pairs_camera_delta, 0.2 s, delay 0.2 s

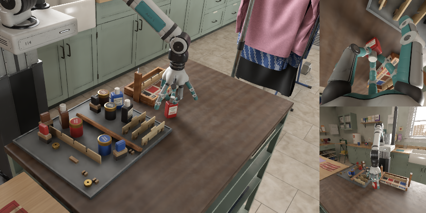R 54 -32 1308, -9 82 57, -47 -54 70, 22, tips 0 -19 146, 90 -29 145, 12 15 146, -11 16 146, -96 -31 142. Base. Camera 1683, 9 -82 -57

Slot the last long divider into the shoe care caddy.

position x=+1 y=-7 z=-4 grip=+5 thumb thumb_x=+0 thumb_y=-3 thumb_z=+0 index index_x=+14 index_y=-4 index_z=-8 middle middle_x=+1 middle_y=+2 middle_z=+1 ring ring_x=-1 ring_y=+2 ring_z=+0 little little_x=-9 little_y=-3 little_z=-6 | base forward=+0 left=+0 turn_left=+0.0
